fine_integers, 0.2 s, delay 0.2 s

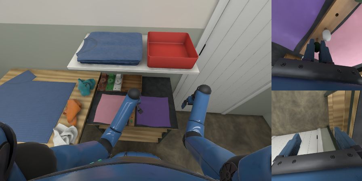R 516 -396 23, 0 0 -100, 0 100 0, 94. L 487 46 57, 18 7 -98, -38 92 0, 17. Head 3 54. Camera 103 4 794, 58 3 -81, 5 -100 0
51603,-39643,2269,1,-31410,-1,9400,48719,4588,5677,-5775,28925,555,1708,511,9500

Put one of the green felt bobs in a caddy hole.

51589,-39660,2272,-18,-31410,-1,9400,48755,4572,7504,-5773,28909,539,1262,534,9492
